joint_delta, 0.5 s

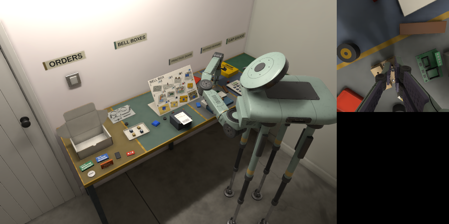R joints 53 103 87 59 81 99 53, 304 -643 46, 1 -2 -100, -24 97 -2, 7. Torso joints 582. Base. Camera 525 1126 1221, 8 -75 -65, -100 -9 -2

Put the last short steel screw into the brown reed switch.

R308572408824492410117493 B500500500
